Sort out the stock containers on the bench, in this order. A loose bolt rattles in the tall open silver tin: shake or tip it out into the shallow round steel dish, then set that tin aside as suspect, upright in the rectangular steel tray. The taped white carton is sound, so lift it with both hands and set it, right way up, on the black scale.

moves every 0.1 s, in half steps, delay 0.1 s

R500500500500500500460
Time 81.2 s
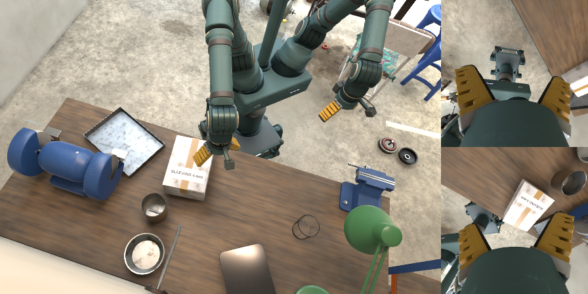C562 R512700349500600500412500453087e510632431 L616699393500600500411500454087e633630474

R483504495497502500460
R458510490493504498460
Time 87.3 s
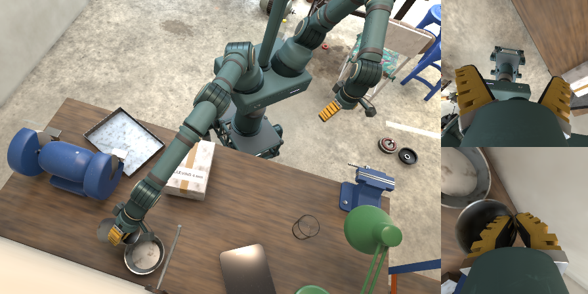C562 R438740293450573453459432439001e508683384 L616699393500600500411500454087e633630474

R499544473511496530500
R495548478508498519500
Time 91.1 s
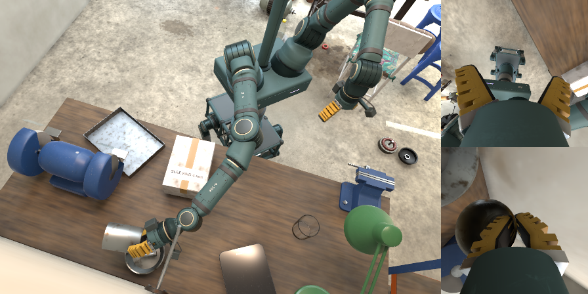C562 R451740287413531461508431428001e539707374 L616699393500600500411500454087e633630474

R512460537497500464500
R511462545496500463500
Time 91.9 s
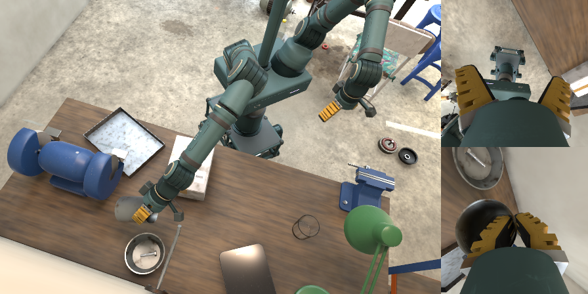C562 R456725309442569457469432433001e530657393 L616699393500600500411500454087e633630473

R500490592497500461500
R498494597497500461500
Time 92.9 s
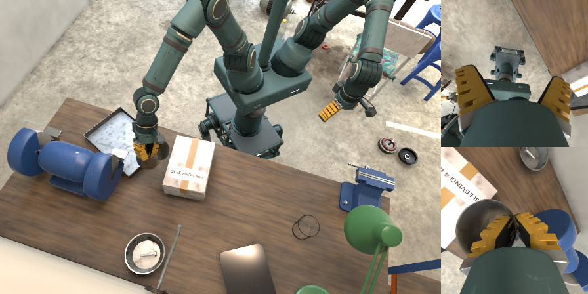C562 R454726362498586449430462440001e500633437 L616699393500600500411500454087e633630473

R471524582491512466500
R470528575492514468500
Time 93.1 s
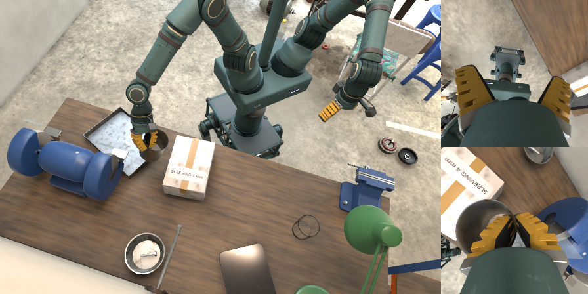C562 R451728371507583445422470444001e499634439 L616699393500600500411500454087e633630474

R465530574494516467500
R458532572495516468500
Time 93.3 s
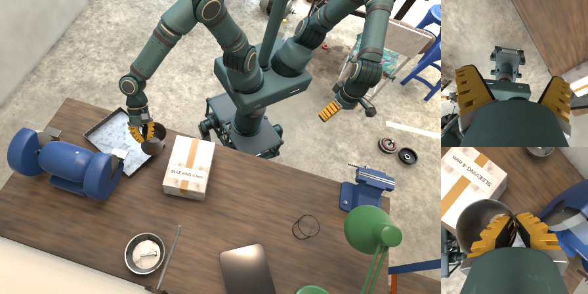C562 R448731380515580442416479449001e496635438 L616699393500600500411500454087e633630474

R448536572496518475500
R437542571497522484500e452544469
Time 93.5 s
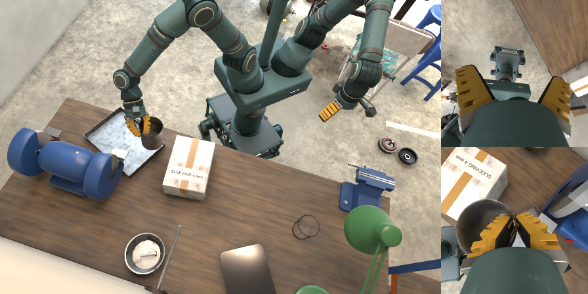C562 R444734388521577439412488455001e492638436 L616699393500600500411500454087e633630474

R424544561499524493500
R416546549500524497500
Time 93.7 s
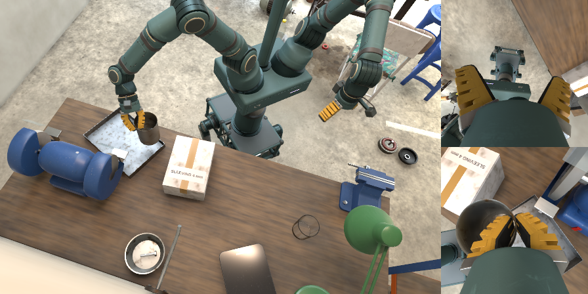C562 R437739395521574436408494462001e487643433 L616699393500600500411500454087e633630474

R412548534500520500500
R413548519500516500500
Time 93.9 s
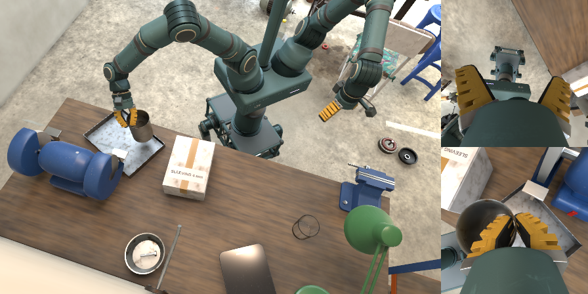C562 R428744401516574435404495471001e481649430 L616699393500600500411500454087e633630474

R424548504
R441546496
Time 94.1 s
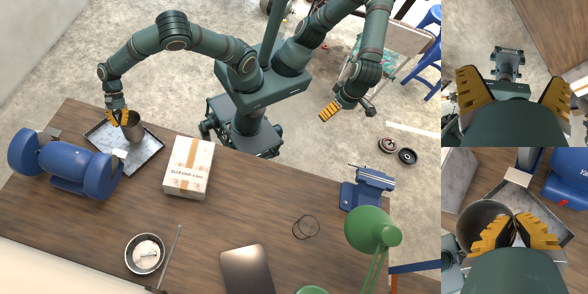C562 R418749403512574434403495477001e474657428 L616699393500600500411500454087e633630474

R465536495
R485524497
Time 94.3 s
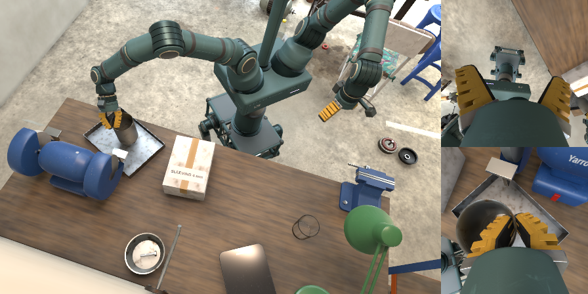C562 R411754403512574434403495477001e470664426 L616699393500600500411500454087e633630474

R497510497
hold
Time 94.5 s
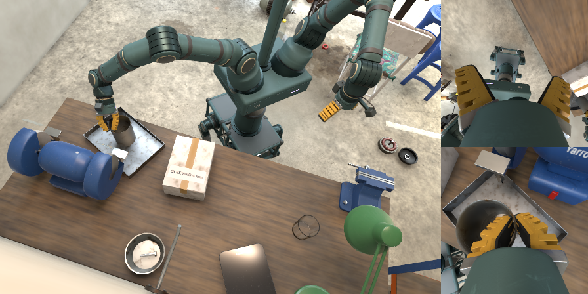C562 R409757403511574434403495478001e468667426 L616699393500600500411500454087e633630474

hold
R500500500
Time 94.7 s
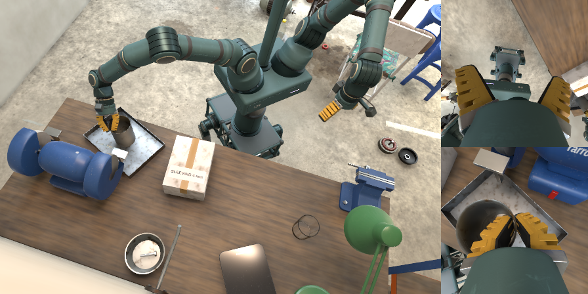C562 R409758403511574434403495478001e468667426 L616699393500600500411500454087e633630474

R500500500500500500538 L500500500500500500460
L500500500500500500460
L500500500500500500460
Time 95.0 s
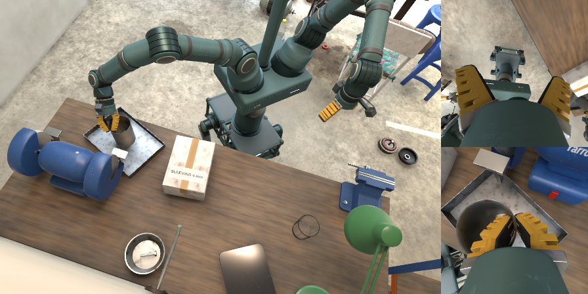C562 R409758403511574434403495478001e468667426 L616699393500600500411500454087e633630473

L500500500500500500460
L500500500500500500468
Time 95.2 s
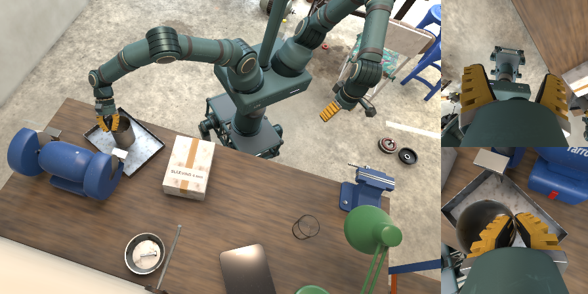C562 R409758403511574434403495478013e468667426 L616699393500600500411500454067e633630473

hold
hold
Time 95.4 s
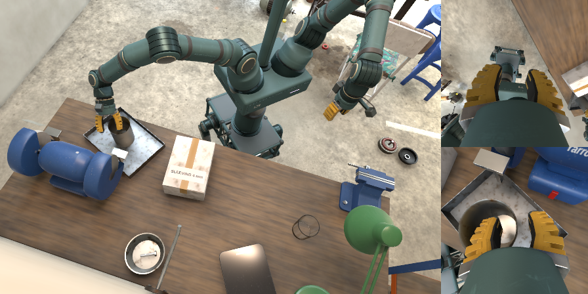C562 R409758403511574434403495478045e468667426 L616699393500600500411500454036e633630473

hold
R500498500 L496500501
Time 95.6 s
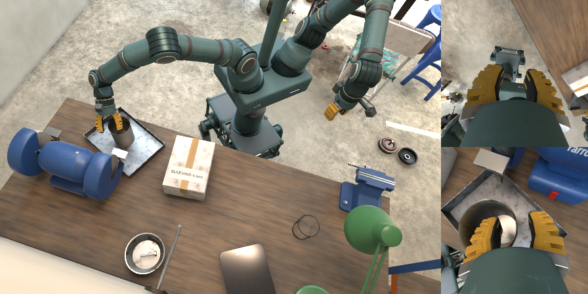C562 R409758403511574434403495478045e468667426 L616699393500600500411500454036e633630473

R499484506 L472500497498498501500
R497468512 L445502493495496504500
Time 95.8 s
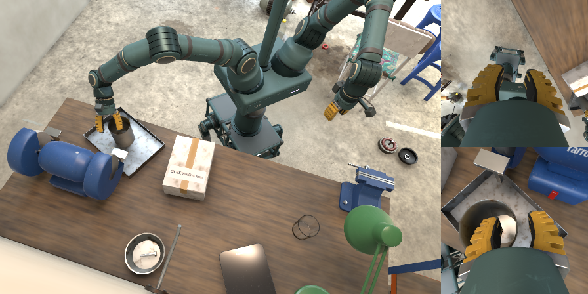C562 R409757403511574434403495478045e468667426 L615699393500600500412500453036e633630473

R498458517 L418508491489492506500
R501452517 L399512489483488511500
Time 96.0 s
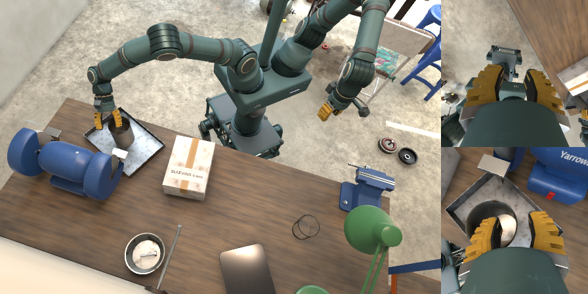C562 R409753404511574434403495478045e469665427 L608700392498600497413497452036e631630473

R506452513502494506500 L393516488478484515500
R512458508507486512500 L396520488477480516500
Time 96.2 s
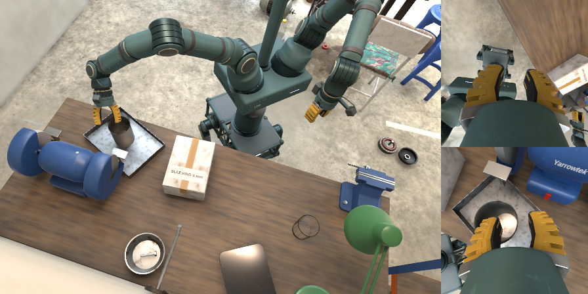C562 R409747406511574434403494477045e470661428 L596701391494599490415490448036e628629472

R518464501511480517500 L399526489478480517500
R525470496512474521500 L398530487478482520500
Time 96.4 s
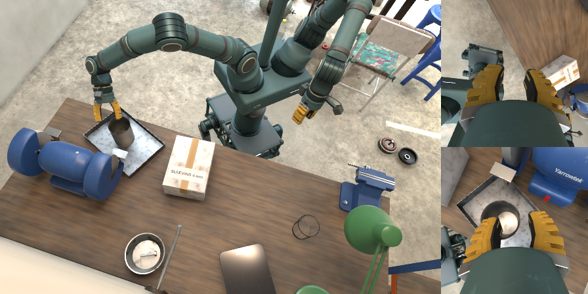C562 R411743407511577437405489471045e473657429 L584704390489598481421480443036e624629472

R534478488512472521500 L403534488478484520500
R542482485513472520500 L406538491478482520500
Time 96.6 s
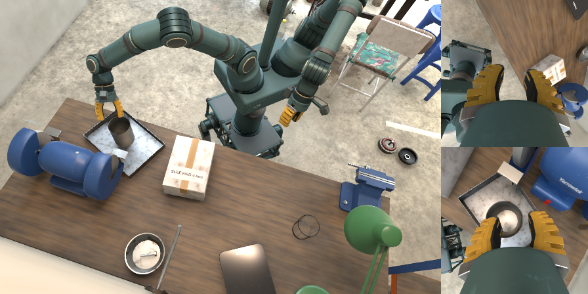C562 R414740406510581442410483461045e477653430 L573707388484595473426470440036e620629471

R548488480513472520500 L410538490479482522500
R554492475513470520500 L410540490479484522500
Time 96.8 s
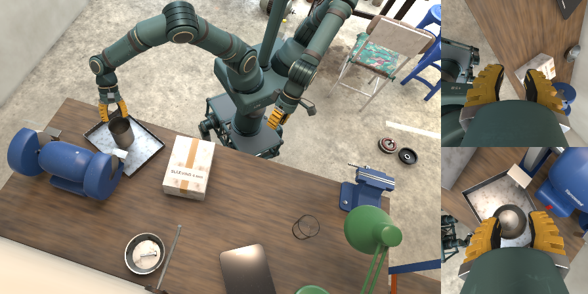C562 R419738404510584447416479450045e481648430 L563712387479591464433460438036e615629470

R560496470514470517500 L418544491479484522500
R566498467515470516500 L420546493480484523500
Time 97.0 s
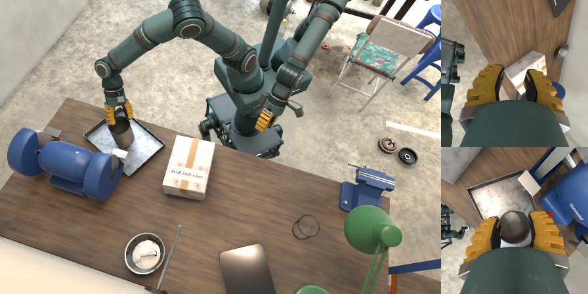C562 R425738401509588452424475440045e486644432 L553716386474586456440450437036e608630469

R571502467515470516500 L425546493482484525500
R572506465514468514500 L430546492480486526500
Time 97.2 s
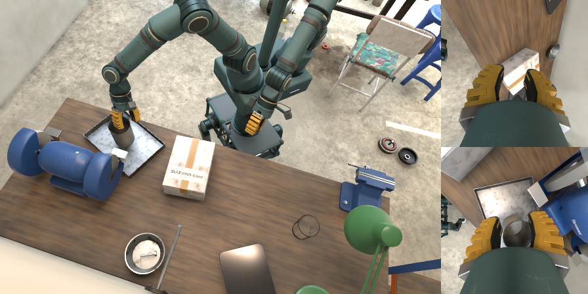C562 R433738398508591458433474431045e491640433 L545721386470580449449441438036e599632468

R574508464514468514500 L437548494480486526500
R571512467513468513500 L445544493482486525500
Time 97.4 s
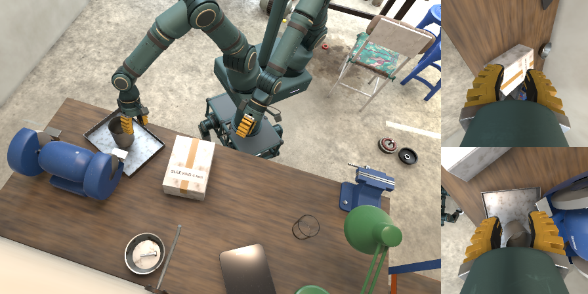C562 R441738394508593464443475422045e494637435 L537726385465573442458432440036e590634468

R570514469514468512500 L451544493482488525500
R566518473516468510500 L455544492483488527500
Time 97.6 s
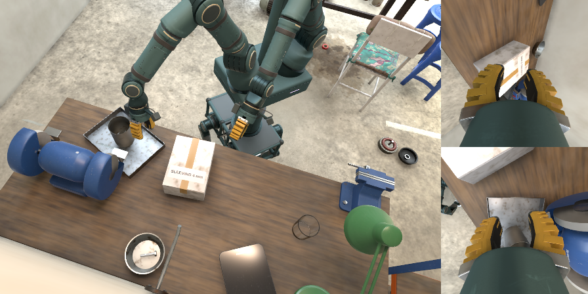C562 R449740390507595470455476414045e497635436 L531731384462566435468425442036e580638468

R558522477515466509500 L463540492483488527500
R552526482513468507500 L467538491484490525500
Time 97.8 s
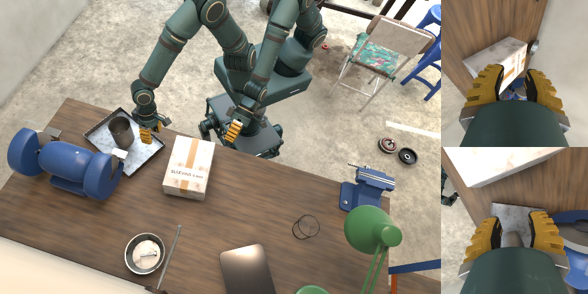C562 R456742387507597477467480408045e499634436 L526736384458557429479418446036e573642468

R536532487509478505500 L477534490489494519500
R525536490505486503500 L484530490493498511500e470534485
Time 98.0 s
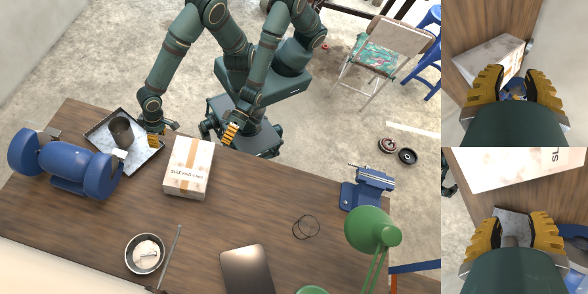C562 R461745386506598482478484404045e500635434 L523740383456550425488414450036e567647466

R513526494 L491518492e482520494
hold
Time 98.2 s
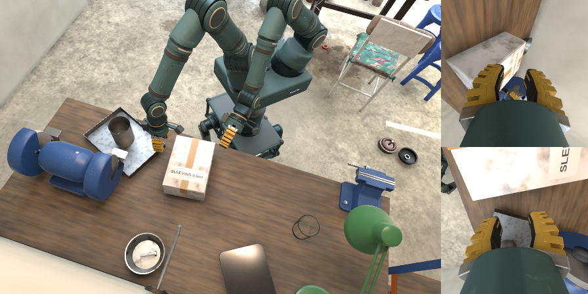C562 R463749385506598484482485403045e499636431 L522743381455547424491413452036e564651464

hold
L501500502
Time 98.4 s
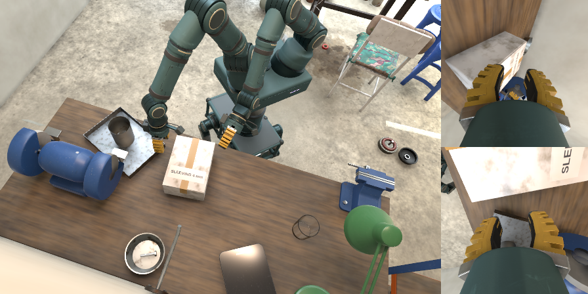C562 R463749385506598484482485403045e499637431 L522743381455547424491413452036e563652464

R500502500500500500515 L500504500
R500514500 L502520499
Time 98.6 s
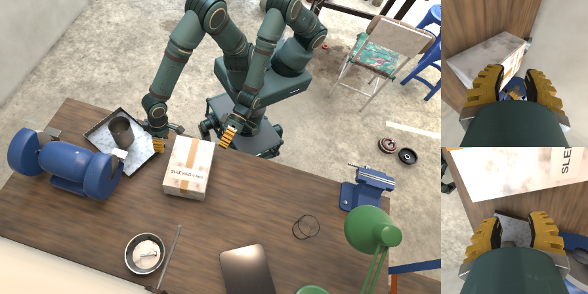C562 R463749385506598483482485403045e499637431 L522743381455547424491413452036e563652464

R502528499499500496500 L505540496
R502540496498500494500 L506556495
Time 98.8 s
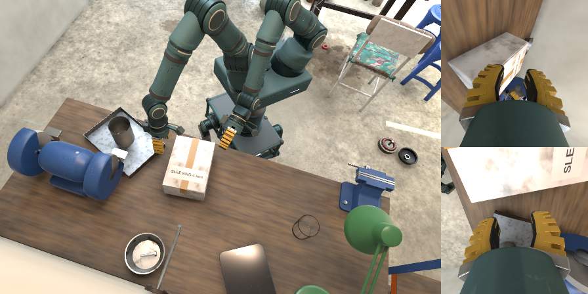C562 R463751385506598483482485403060e499637430 L522746381455547424491413452036e563653463

R500546497499500496500 L505564496e479544473
R500548500497500497500 L504568499e474550474
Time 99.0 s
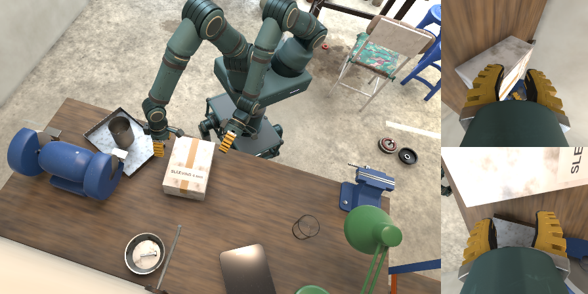C562 R463756384509598483482485403062e497639427 L523753381455547424491413452036e561657460

R500546500 L501568502e476550476
R503538500 L498558501e481544479
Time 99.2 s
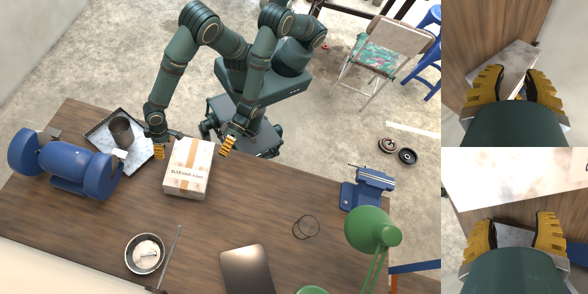C562 R463761384510598482481484403062e495642424 L523760381455547424491413452036e558662457

R504528499 L497542500e484536487
R503514500 L498522501
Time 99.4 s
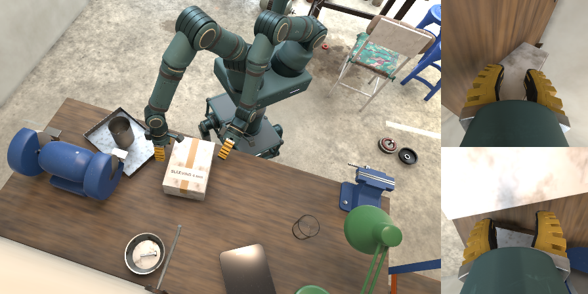C562 R464765384510598482481484403062e493645421 L523766381455547424491413452036e556667455

hold
hold
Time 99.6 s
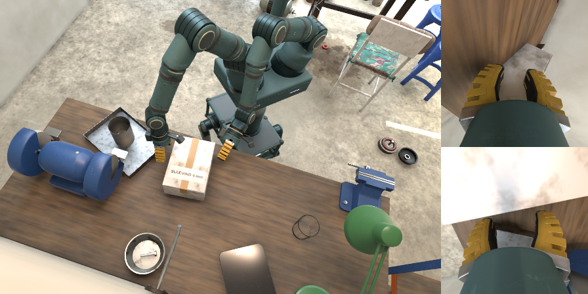C562 R464767384510598482481484403062e493646420 L522768381455547424491413452036e555670454

R500500500
R500500500502500499500
Le514496489
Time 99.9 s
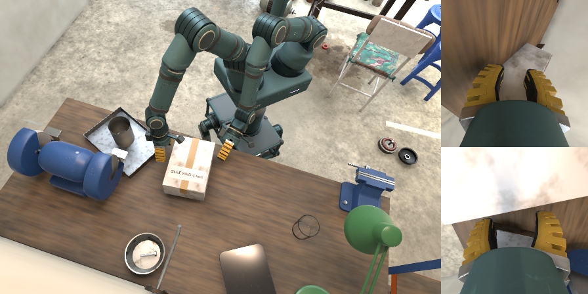C562 R464766384510598482481484403062e493646420 L522768381455547424491413452036e555669454

Le525494477
Le528494475
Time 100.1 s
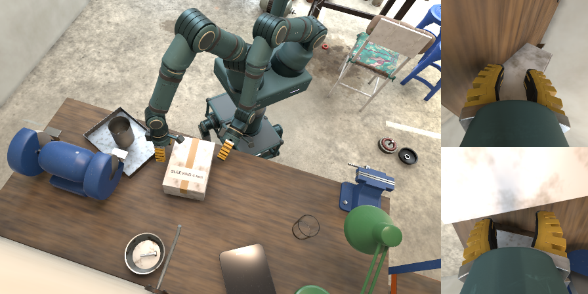C562 R464767384510598482481485403062e493646420 L522768381455547424491413452036e556669453

R513500497 L486500501e519498482
R531500493 L468500505e500504497
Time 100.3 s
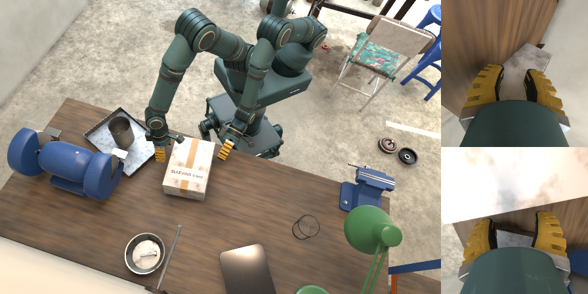C562 R464766384510598482481484403062e493646420 L523768381455547424491413452036e559668451

R535500492 L465500508
R525500496 L474500506
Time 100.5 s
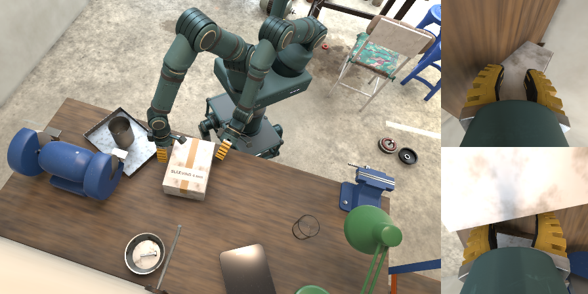C562 R467766384510598482481484403062e494645420 L519768381455547424491413452036e559669450

R517500496 L483500504
R517500496500500497497
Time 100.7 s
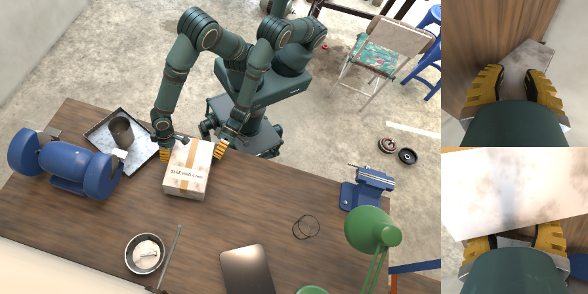C562 R469766383509598482482484403062e495645420 L518768381456547424491413452036e558669451

R516494497 L484492505
R516486497 L484484505
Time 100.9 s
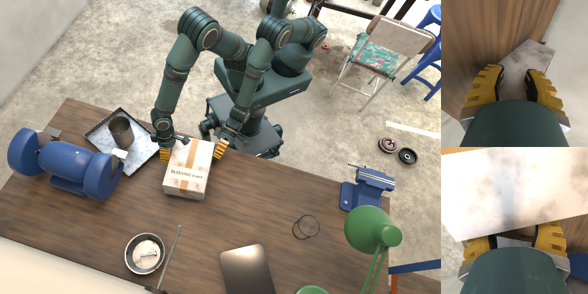C562 R469766383509598482482484403062e495645420 L517768381456547424491413452036e558669451

R516476497 L483472504
R516468497 L484464503
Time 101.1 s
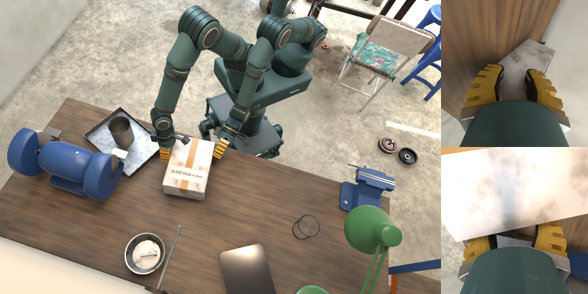C562 R469765383509598483482484403062e495644421 L517767381456547424491413451036e559668451

R516468497499500496496 L484464505
R514474499499500496509 L484468505
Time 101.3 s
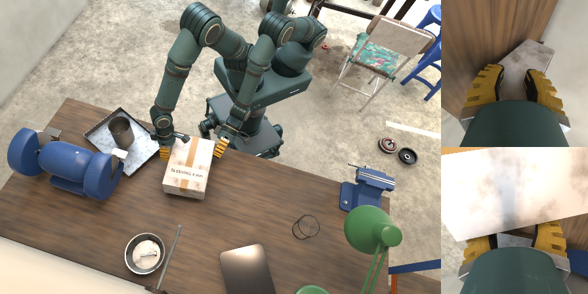C562 R469762383509598483482484403061e497642423 L518763381456548424491413451036e560666452

R514484499 L483480504
L483490504
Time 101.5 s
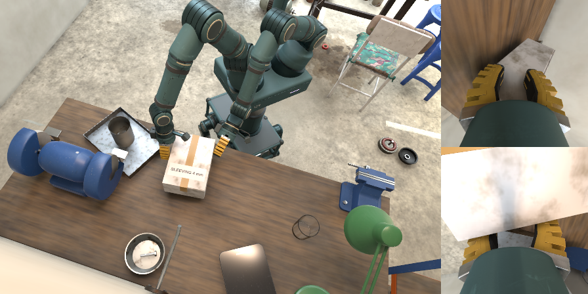C562 R469759383509598482482484403060e498640425 L518760382456548424491413451036e561663453

hold
hold
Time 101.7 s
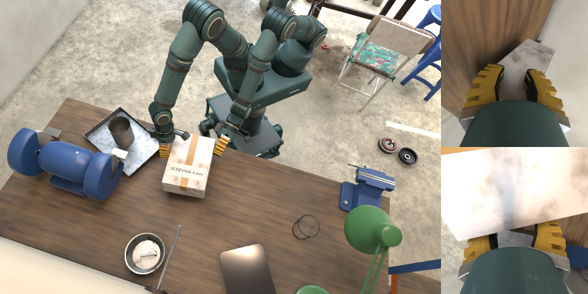C562 R469758383509598482482484403060e498640426 L518760381456548424491413451036e561663453

hold
hold
R525494483 L493490488
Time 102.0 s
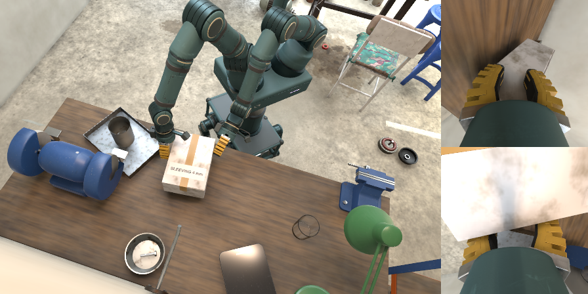C562 R469758383509598482482484403060e498640426 L517760381456548424491413451036e561663454

R537488463 L505484471e516498487
R549484443 L518480449e527498476
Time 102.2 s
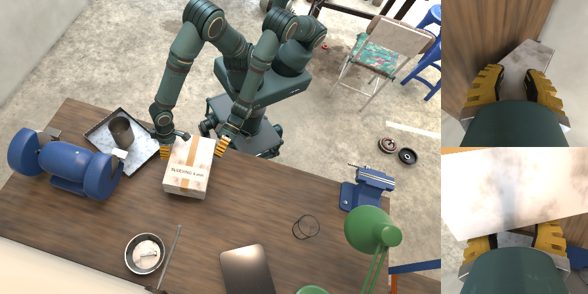C562 R470757381509598482482484403060e498640425 L519759379456548424491413451036e562662453

R558482428 L526478436e539500466
R562484420e533502471 L531478429e547504460
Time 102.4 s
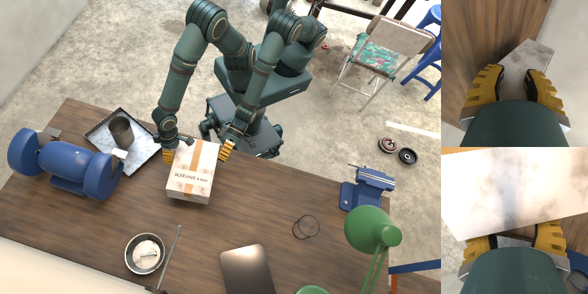C562 R474755375509598482482484403060e500640424 L523757373456548424491413451036e565662450

R563486422e535506467 L531482429e547508460
R561486420 L531482427e549512458
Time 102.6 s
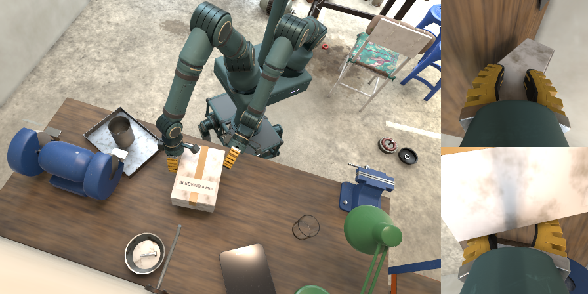C562 R479754366509598483482485403060e503640421 L528755364456548424491413451036e571662445

R561488420 L529484428e550516460
R561490420499500498500 L532488428e548520461
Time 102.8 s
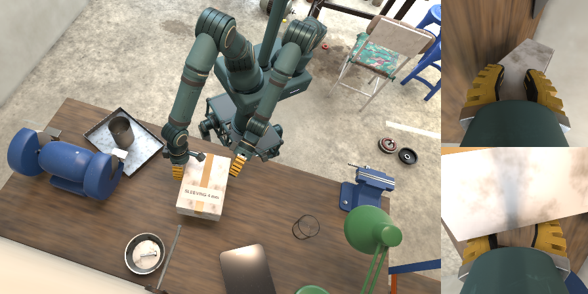C562 R484752358510598483482485403060e507641417 L533754356456548424491413451036e577663441

R563492419 L534488427e548524461
R561492420 L531490429
